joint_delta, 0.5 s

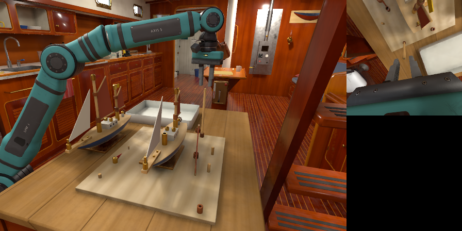R joints -15 27 52 0 101 -59, 876 214 1069, 0 -1 -100, -96 28 0, 26. Base. Camera 895 -596 1224, -17 92 -35, 98 19 2

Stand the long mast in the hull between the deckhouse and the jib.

R500492538501469500500 B500500500
